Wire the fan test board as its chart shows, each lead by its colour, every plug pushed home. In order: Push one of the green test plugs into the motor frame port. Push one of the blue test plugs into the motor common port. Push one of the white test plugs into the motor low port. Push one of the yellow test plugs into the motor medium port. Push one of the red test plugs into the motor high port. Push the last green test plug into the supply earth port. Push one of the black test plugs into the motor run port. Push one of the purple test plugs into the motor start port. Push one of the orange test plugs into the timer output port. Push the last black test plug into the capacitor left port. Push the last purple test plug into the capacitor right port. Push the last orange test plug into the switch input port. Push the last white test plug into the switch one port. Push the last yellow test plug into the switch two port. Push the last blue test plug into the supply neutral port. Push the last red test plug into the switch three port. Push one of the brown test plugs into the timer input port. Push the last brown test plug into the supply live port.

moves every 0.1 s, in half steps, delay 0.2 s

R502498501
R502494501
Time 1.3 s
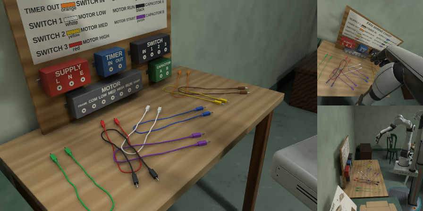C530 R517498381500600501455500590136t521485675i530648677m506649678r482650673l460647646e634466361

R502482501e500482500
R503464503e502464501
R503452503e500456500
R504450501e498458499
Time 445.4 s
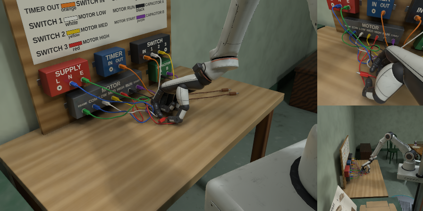C530 R500627445469588464425501566011t525544654i525589657m509562605r486557594l470555585e560487394

R489500483
R491502489i500499499
R494502492
R498502495
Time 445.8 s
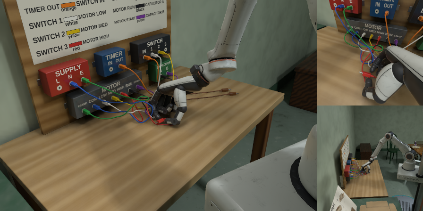C530 R498627442469588464425501566010t525544654i525589656m509562605r486557594l470555585e558486393

R499502496
Rt499500501
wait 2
R499498497t499500501i499499501
R499494496
R495492490
R492494487
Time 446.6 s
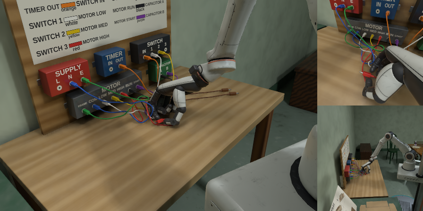C530 R497627442469588464425501566010t524544655i525589657m509562605r486557594l470555585e558486393

R493502491t501500499
R497508497i500499499
hold
R501504498
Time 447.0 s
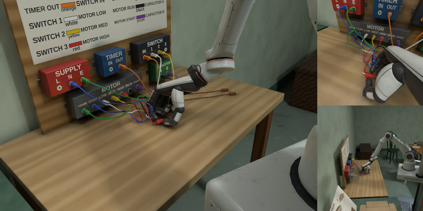C530 R496627441469588464425501566010t525544654i525589657m509562605r486557594l470555585e557485393

R501504498
Rt499501501
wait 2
R498504495t499505500i500495500
R496504492
Rt500499500i501495500
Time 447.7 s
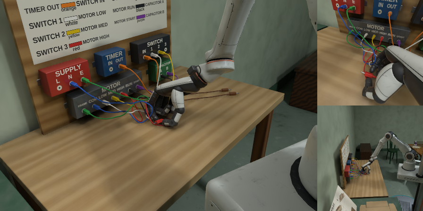C530 R496627441469588463424501566009t525545654i525588657m509562605r486557594l470555585e557485393

Ri501495500
Ri501495500
Rt499498501i500494500
Ri500494499
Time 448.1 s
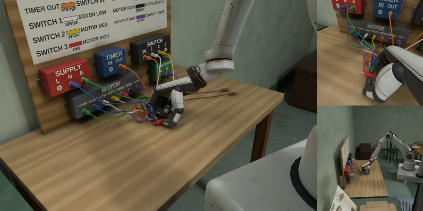C530 R496627440469588464425501566006t525546653i526583657m509562605r486557594l470555585e557485393

Ri501494499
Ri501494499m500500501
Ri501494499
Rt500501501i500499499
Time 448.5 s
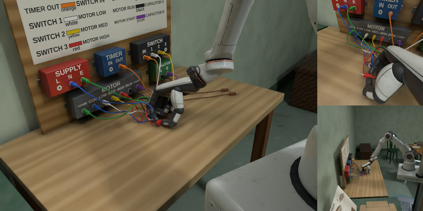C530 R496627440469588464425501566003t525546653i526578657m509562605r486557594l470555585e557485392

Rt501510498i502492495m500500498r500500498l500500498
Rt502518494i503484490m500500495r500500496l501500496
R499500496t502522491i504480488r500500496l501501496
R499498496i503480488m500500495r500500496l501501496
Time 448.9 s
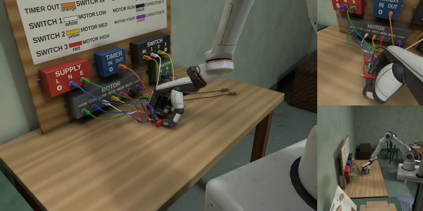C530 R496627440469588464424501566000t525548654i527576656m509562604r486557592l470555583e557485392

R501496496t502521490m500500496r500500496l501501496
R501494498t503522490m500500496r500500496
Ri504480488m500500496r500501496l500501497
Rm500500496r499501496l500501497
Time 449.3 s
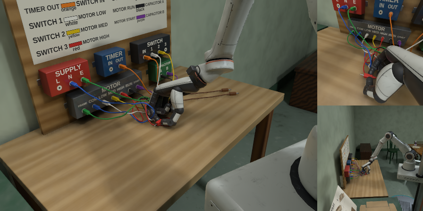C530 R496626440469588464425501566000t524548654i527575656m509562597r486557587l470557578e557485392

Rm500500496r499501496l500501497
Rt503522489i504479487m500501496l500501497
R501496498r500502498l500501498
R501490498m500502498r500502498
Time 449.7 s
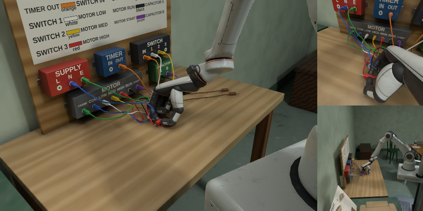C530 R496626440469588464424501566000t524549654i527575656m509562592r486558582l470558574e557484392

R501484498
R501476498m500501499r499502499
R504468499
R514458503500506500500
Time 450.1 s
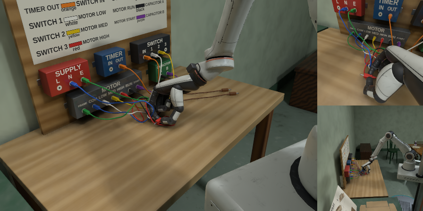C530 R496624440469588464425501566000t524549654i527575657m509564589r486560580l469559572e557482390

R525446507501512503500
R535432508501518503500
R542418508501522503500
R545410511503526503500
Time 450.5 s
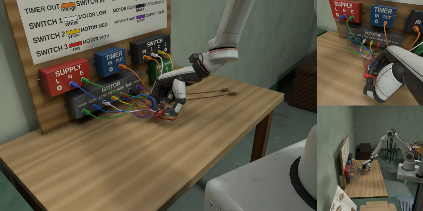C530 R499614441466588466429499570000t524549654i527575657m509564589r485561580l469559572e561474384

R546410514503528503500
R540418520503532503500
R533428526502534505500
R525446532501534504500
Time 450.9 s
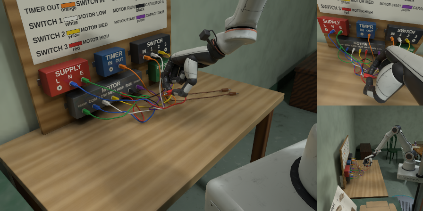C530 R509593446457588479449495586000t524549654i527575657m509564589r485561580l469559572e567461369

R516460539499534504500
R508472545499534502500
R502480549499536502500
R501488553499536502500
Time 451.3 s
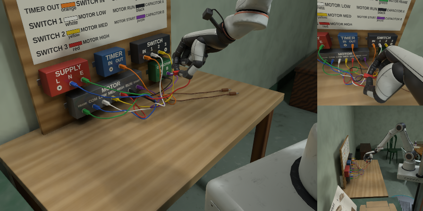C530 R512584454450586490470494595000t524549654i527575657m509564589r485561580l469559572e568457362

R498492554497536503500
R498494556497536503500
R497494558497536501500
R498494561495536502500
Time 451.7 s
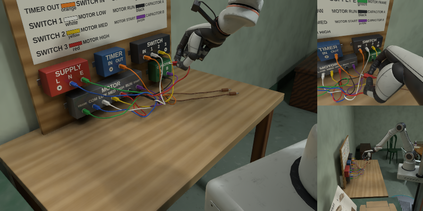C530 R512582466447585501496496600000t524549654i527575657m509564589r485561580l469559572e565457362

R499494559495534502500
R501492559492534504500
R503492558492532504500
R506490557492530504500
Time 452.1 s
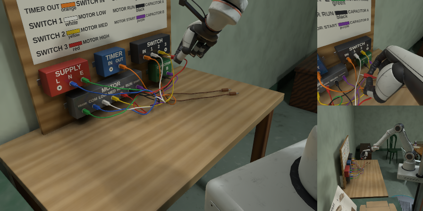C530 R512582479447584511522501598000t524549654i527575657m509564589r485561580l469559572e561460366

R507490553490528505500
R508486556490528505500
R513486561487528506500
R513486566487530508500
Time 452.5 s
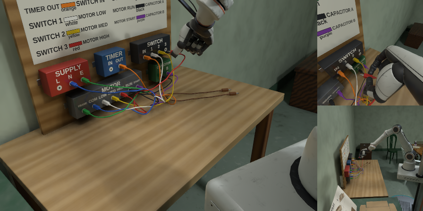C530 R512581492447583517545511589000t524549654i527575657m509564589r485561580l469559572e559464371

R514488564483530511500
R513488560483526511500
R510490550486522510500
R503500539490516509500
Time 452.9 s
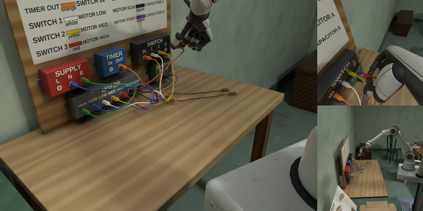C530 R514579505444581518560524577000t524549654i527575657m509564589r485561580l469559572e557470380

R493522527
R487540519
R485540512
R491532507
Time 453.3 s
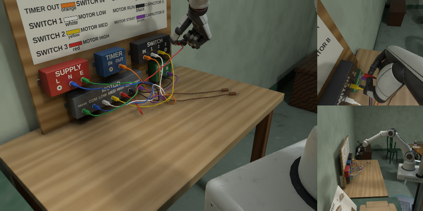C530 R513583514442579518565532569000t524549654i527575657m509564589r485561580l469559572e556478386

R494520504
R497512501
hold
hold
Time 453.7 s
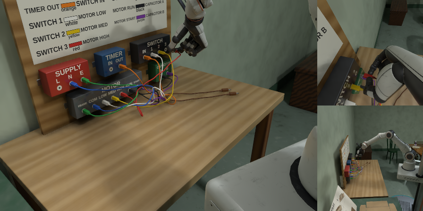C530 R511588515442579519565531569000t524549654i527575657m509564589r485561580l469559572e555481389

hold
R497494501493502491500
R494492504485502482500
R492490506480502478500
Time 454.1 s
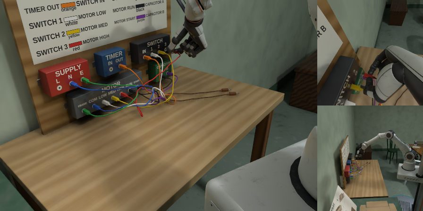C530 R511589515443580518566531569000t524549654i527575657m509564589r485561580l469559572e554482389

R494490504482504479500
R492492506489502488500
R491496507
R494498506
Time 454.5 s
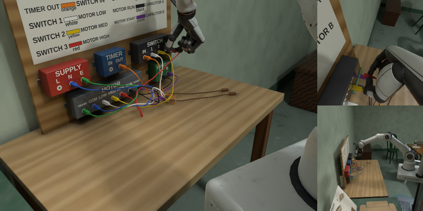C530 R510587516455589509572529563000t524549654i527575657m509564589r485561580l469559572e549488393

R494496504
R497498503
R497502501
R497504501
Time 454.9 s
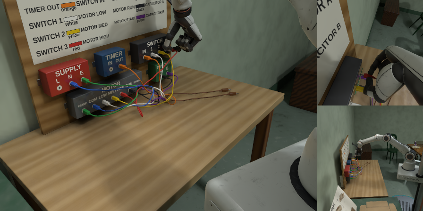C530 R509587517456589509572530563000t524549654i527575657m509564589r485561580l469559572e549491394

R499504502
R499504502
R497502501
R498500499
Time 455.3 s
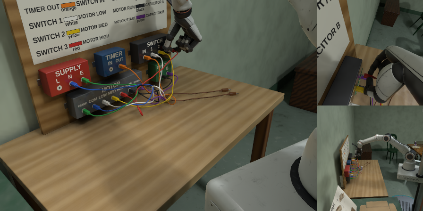C530 R509588518456589509572530563000t523549654i527575657m509564589r485561580l469559572e549491394

hold
R497496501
R496496501
hold
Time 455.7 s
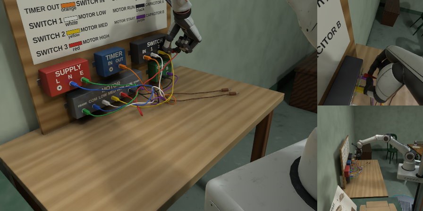C530 R509589518456589509572530563000t523549654i527575657m509564589r485561580l469559572e549492395

hold
R494494500
R490492499
R488492498
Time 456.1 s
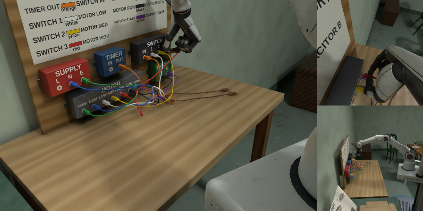C530 R508588518456589509572530563000t523549654i527575657m509564589r485561580l469559572e548492395

R488494498
R487494500
R485494499
R485494501
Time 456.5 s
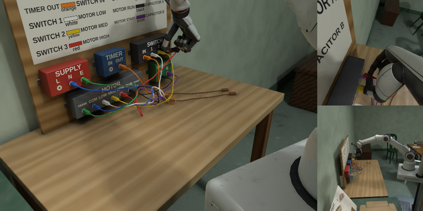C530 R507588518456589509572530562000t524549654i527575657m509564589r485561580l469559572e548492395

R482494502
R482494502
R482494504
R482494504
